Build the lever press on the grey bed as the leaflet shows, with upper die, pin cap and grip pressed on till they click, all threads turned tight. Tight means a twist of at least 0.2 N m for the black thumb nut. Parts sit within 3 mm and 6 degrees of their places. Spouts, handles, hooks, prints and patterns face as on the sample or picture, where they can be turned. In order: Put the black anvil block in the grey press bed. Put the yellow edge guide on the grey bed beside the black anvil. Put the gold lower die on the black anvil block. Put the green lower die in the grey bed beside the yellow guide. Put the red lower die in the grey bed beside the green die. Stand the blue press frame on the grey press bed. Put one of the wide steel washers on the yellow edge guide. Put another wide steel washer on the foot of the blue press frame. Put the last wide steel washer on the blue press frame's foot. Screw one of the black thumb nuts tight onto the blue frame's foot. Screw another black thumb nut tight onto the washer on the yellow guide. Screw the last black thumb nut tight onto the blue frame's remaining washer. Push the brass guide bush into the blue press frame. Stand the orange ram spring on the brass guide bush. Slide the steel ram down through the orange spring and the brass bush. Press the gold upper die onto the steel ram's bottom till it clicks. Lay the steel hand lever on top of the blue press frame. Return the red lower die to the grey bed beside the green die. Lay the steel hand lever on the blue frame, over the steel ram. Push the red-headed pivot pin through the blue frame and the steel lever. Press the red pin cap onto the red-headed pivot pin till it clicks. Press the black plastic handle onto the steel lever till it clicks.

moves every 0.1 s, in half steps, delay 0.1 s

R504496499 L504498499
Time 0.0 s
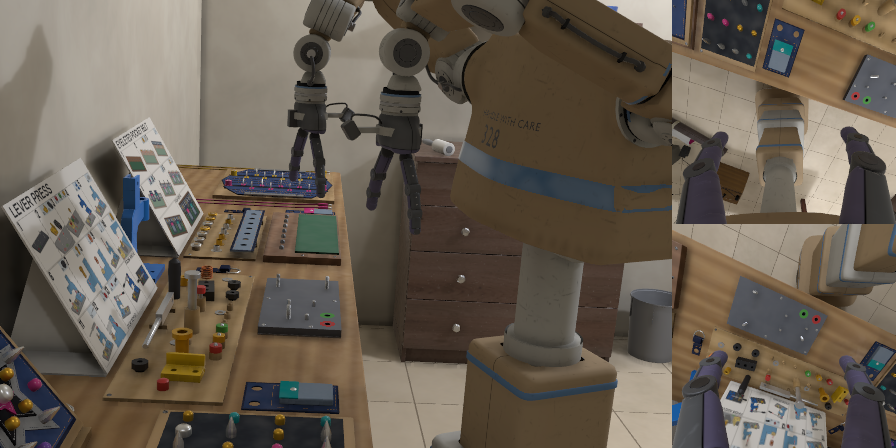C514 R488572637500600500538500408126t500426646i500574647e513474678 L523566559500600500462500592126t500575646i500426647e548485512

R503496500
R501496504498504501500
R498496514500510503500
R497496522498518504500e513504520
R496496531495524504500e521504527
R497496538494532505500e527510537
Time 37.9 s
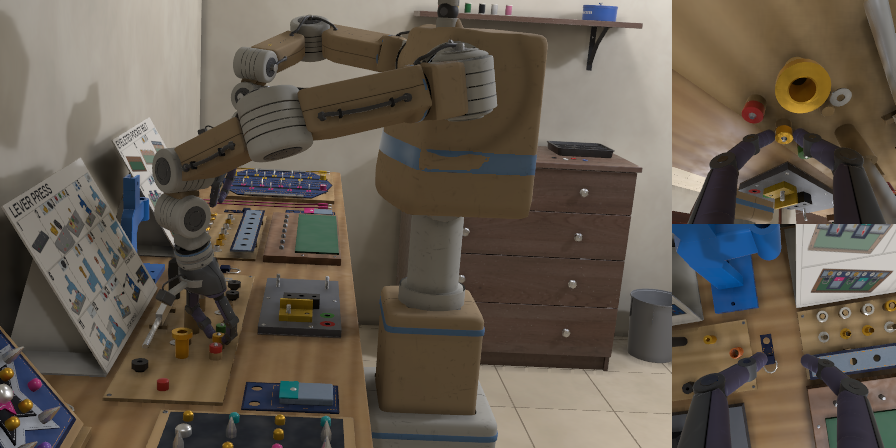C514 R437598708472596501516504599038t500472645i500527646e484510749 L456629586521594527421501561019t500518646i500482647e481533543

Lt500484494i500521491
L503488500t500483493i500524489
L503474500
L509464505
L525460516
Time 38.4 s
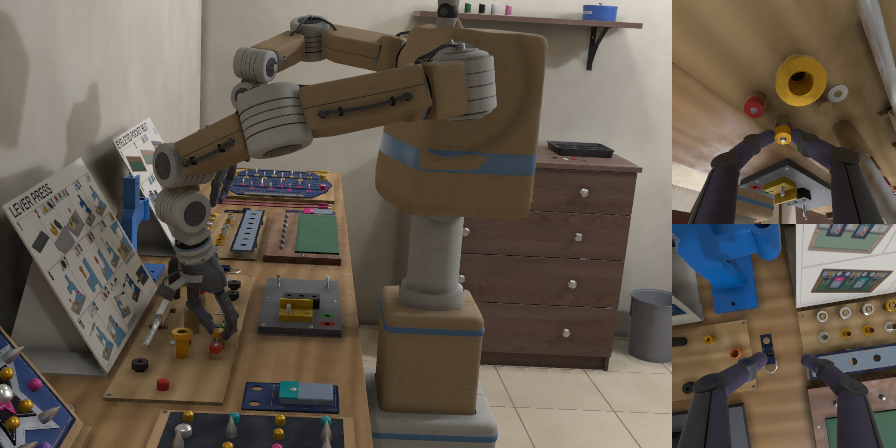C514 R437598708472596501516504599038t500472645i500527646e484510749 L456625586521594527421500561015t500515646i500484646e481531541

L546462535
L564462559502502499500
L576466577
L579468591500506497500
L572474601500508497500e481500553
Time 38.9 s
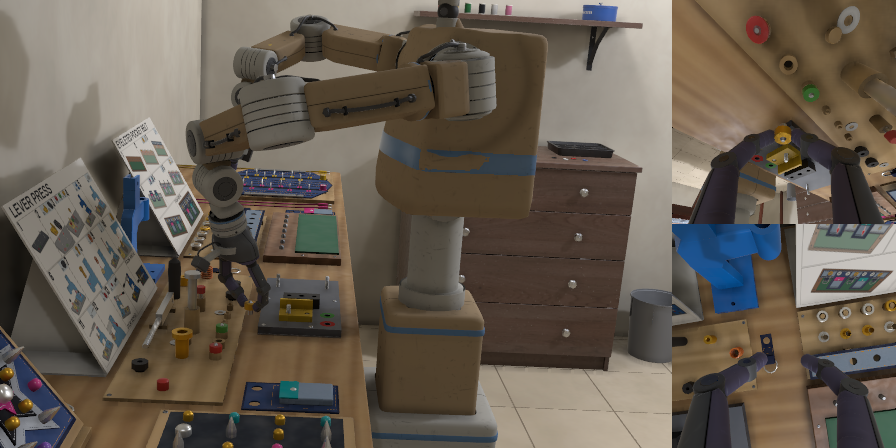C514 R437598708472596501517504599038t500472645i500527646e484510749 L471617602522594527422501562015t500515646i500484646e481529541

L564478607502508499500e476500573
L555484609500508500500
L550490608500508500500
L544498601501506502500
L535510577501504502500
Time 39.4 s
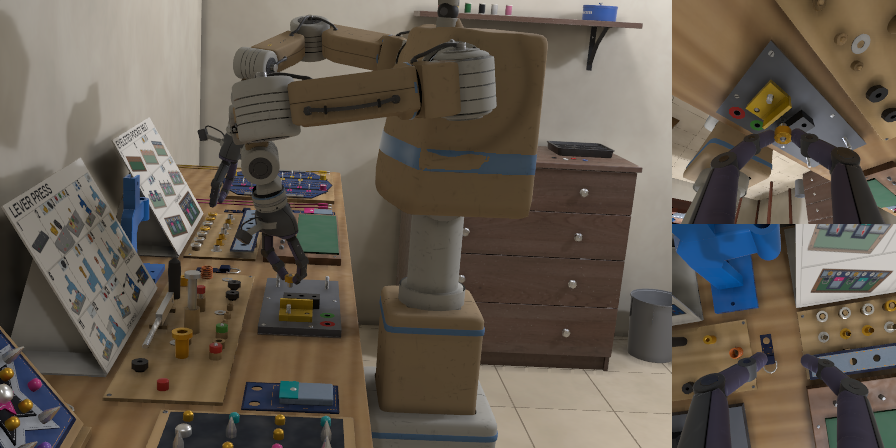C514 R437598708472596501517504599038t500472645i500527646e484510748 L485614630524594525426501568015t500515646i500484646e476531562

L527518550
L516520523
L508514507
L503508500
L502502499
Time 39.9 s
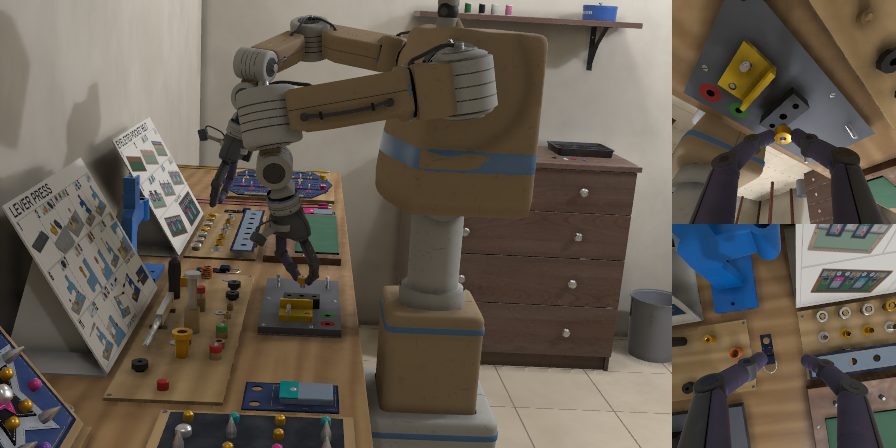C514 R437598708472596501516504599038t500472645i500527646e484510748 L488618637524594525427500568015t500515646i500484646e477534569

L502498499500502500500
L503498498
hold
hold
hold
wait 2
